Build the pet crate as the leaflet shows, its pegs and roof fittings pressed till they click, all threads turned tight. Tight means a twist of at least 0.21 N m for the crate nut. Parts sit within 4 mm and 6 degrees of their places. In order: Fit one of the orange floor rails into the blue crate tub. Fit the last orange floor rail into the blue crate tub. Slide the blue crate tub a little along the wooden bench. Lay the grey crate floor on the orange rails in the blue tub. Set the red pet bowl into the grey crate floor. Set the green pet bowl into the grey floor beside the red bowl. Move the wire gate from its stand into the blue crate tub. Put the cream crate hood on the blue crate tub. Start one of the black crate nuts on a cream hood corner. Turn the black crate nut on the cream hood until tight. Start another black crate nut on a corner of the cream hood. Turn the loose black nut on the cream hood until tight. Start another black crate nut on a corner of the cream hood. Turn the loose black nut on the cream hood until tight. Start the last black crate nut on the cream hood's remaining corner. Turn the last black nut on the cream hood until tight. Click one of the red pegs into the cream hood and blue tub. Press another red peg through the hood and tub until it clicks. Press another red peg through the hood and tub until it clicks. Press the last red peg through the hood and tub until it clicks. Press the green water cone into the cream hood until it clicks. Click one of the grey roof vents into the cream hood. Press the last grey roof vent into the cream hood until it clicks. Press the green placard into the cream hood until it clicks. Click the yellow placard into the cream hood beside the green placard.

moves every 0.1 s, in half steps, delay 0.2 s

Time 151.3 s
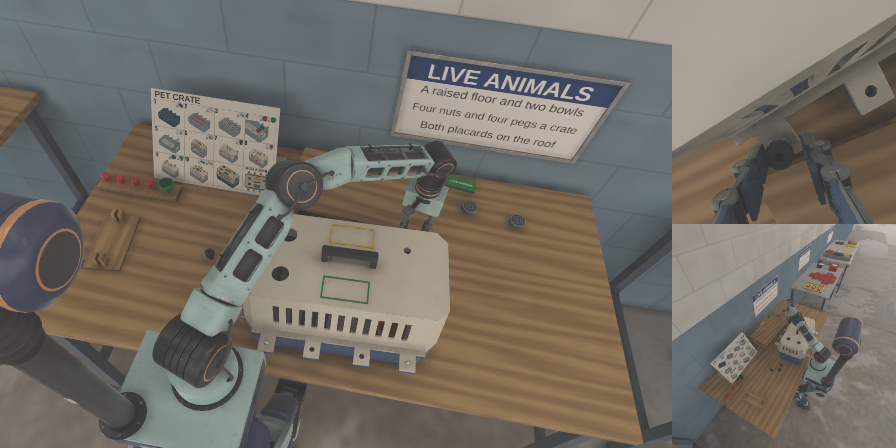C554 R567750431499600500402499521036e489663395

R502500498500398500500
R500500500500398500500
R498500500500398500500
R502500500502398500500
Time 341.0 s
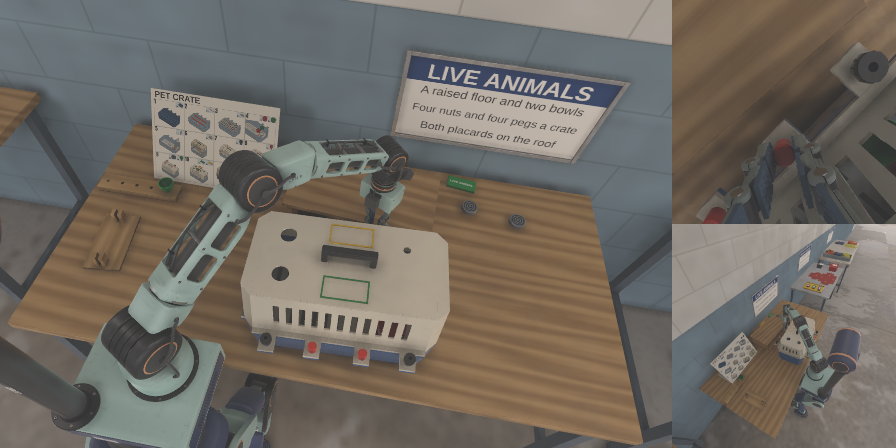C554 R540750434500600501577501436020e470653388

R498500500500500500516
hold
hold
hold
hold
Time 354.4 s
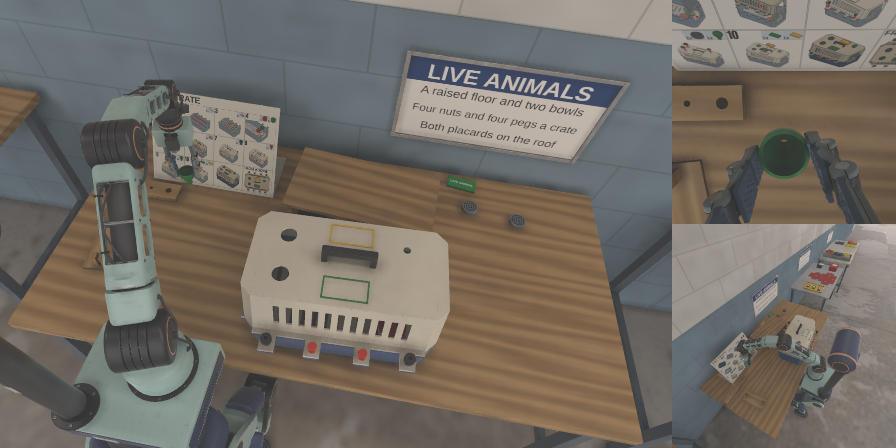C554 R406750480499600501600501509046e411644399

R588456459498508498500
R586458460498518498500
R586458460498522500500
R588460459498524500500
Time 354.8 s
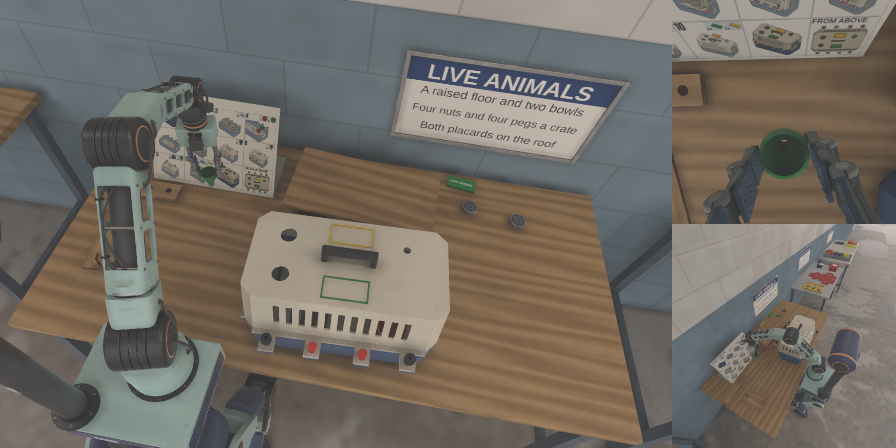C554 R425740471499600501600501503046e418635390

R590460459498524498500
R590458459498524498500
R588458459500524500500
R588460459500524500500
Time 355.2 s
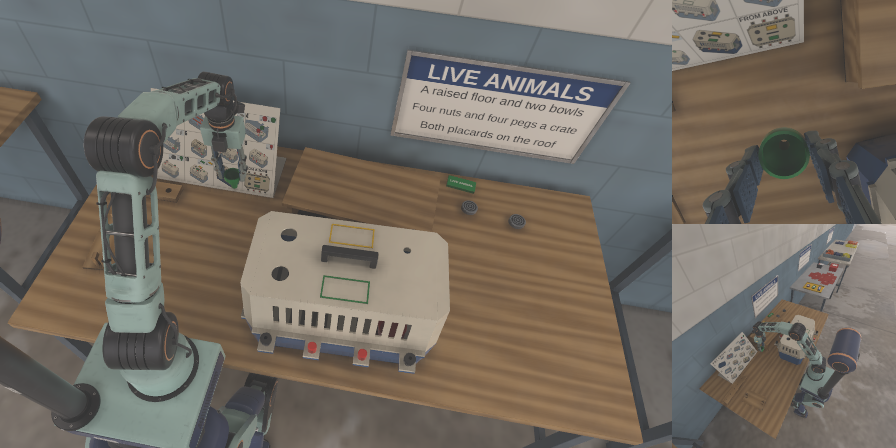C554 R445731462499600500599501485046e424629383

R588460459498524500500
R588460459498524498500
R588460459500524498500
R588460457500524498500
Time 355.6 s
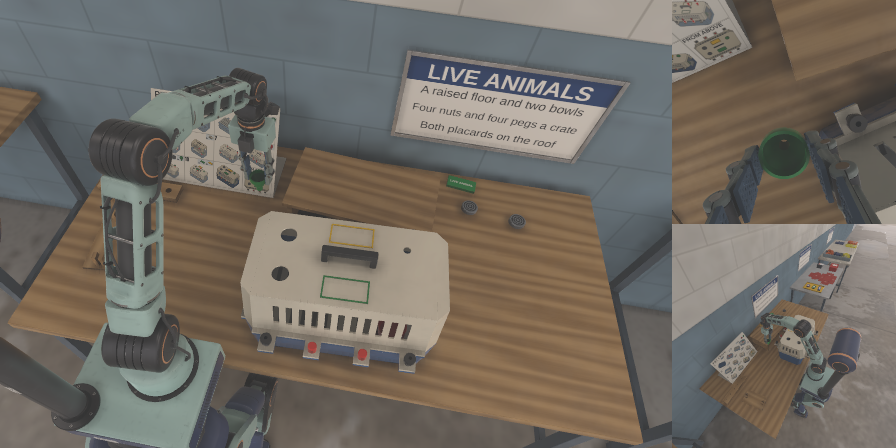C554 R464722453499600500594501467046e429626377

R588462457500524500500
R588464459498524500500
R590462457498524498500
R589466455500524498500
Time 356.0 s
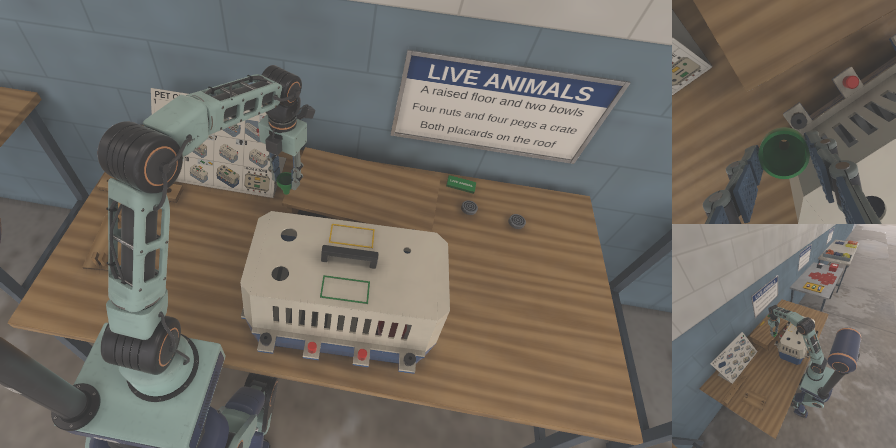C554 R484713444499600500586501450046e435625373

R589468455500524500500
R591472455500524500500
R591476453500524498500
R590480449500524498500
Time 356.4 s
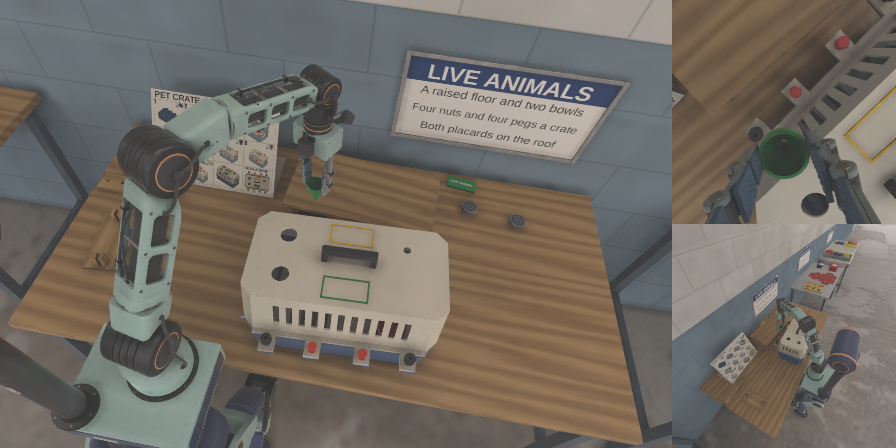C554 R504706434499600500576501434046e442627373

R590486447500526498500
R590492447500524500500
R588498447500524500500
R589504445500524498500
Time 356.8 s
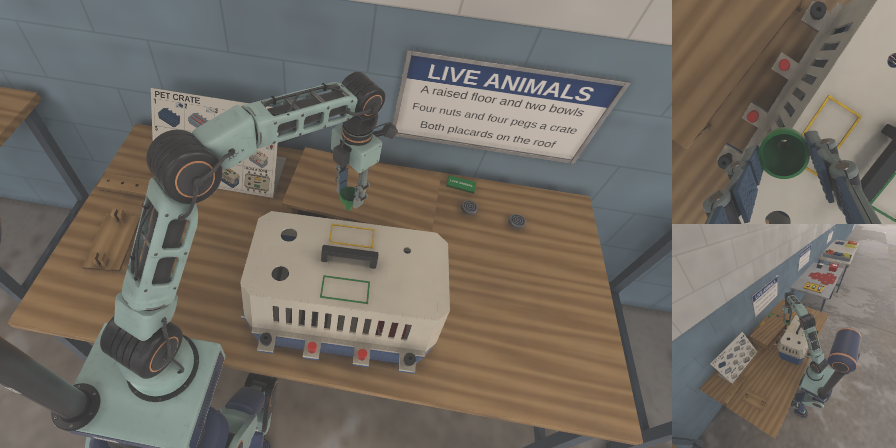C554 R524702422499600500562501421046e452630374

R587510443500524498500
R585514442500524498500
R581516444500522500500
R570516452500520500500
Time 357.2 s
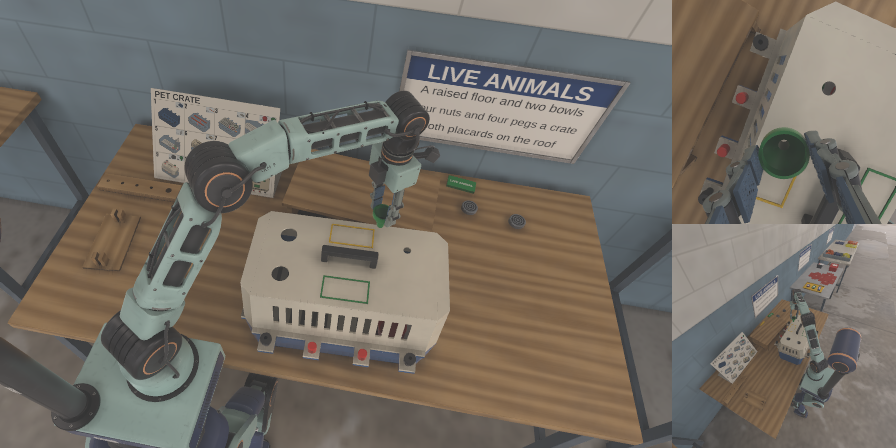C554 R544704409499600500546500411046e464637374

R550512464500514498500
R532508478500508498500
R514502489500504498500
R506502497
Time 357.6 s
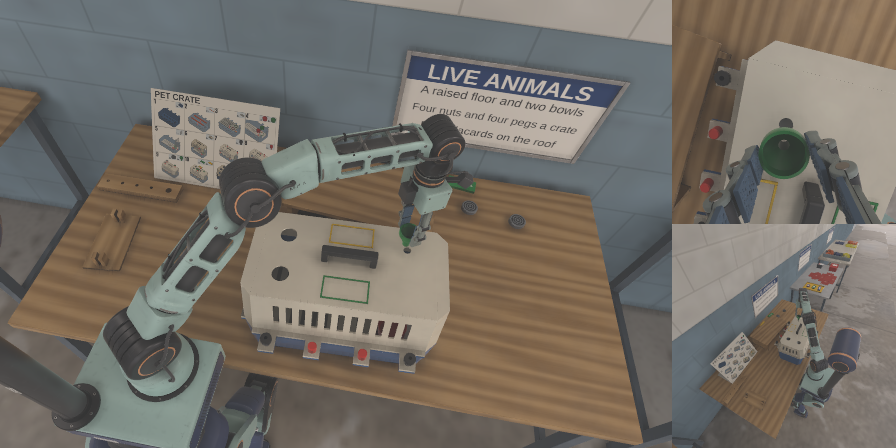C554 R556707401499600500536500407046e473643372

hold
hold
R499514504
R497528507502500500500
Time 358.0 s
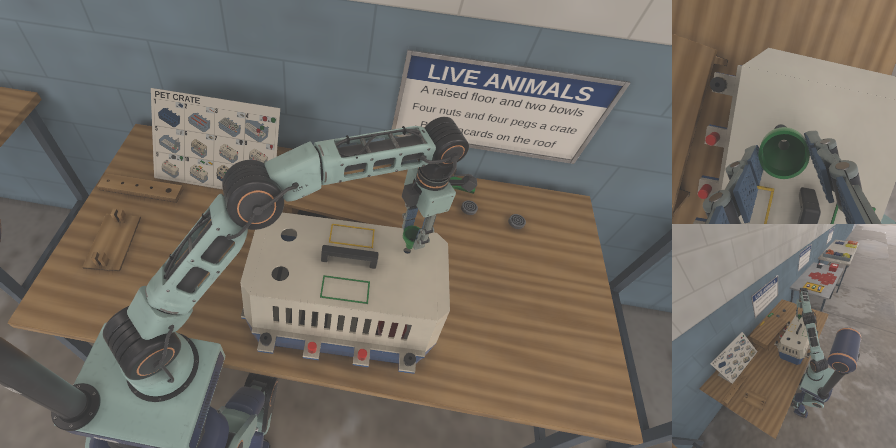C554 R556707401500600500535500406046e474643372

R497532505
R498526502e492498510
R500522500e494502511
R500520502e497502507
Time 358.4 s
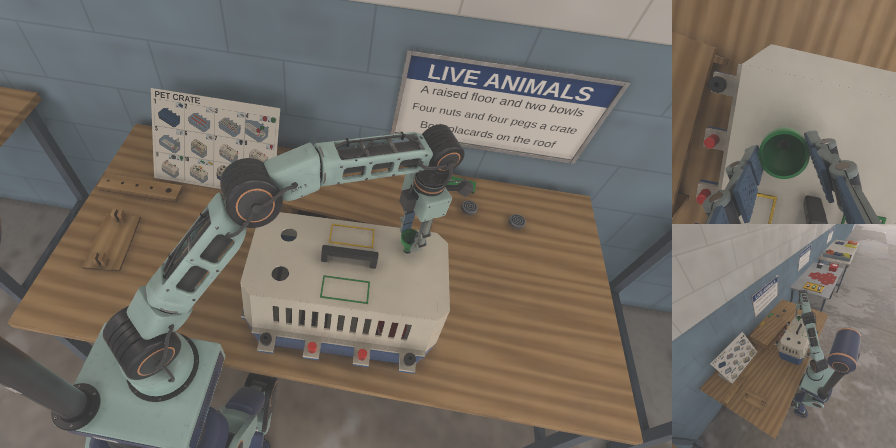C554 R556713402500600501535501406046e473642373

R500514500e498502502
R500504500500500500500
hold
hold
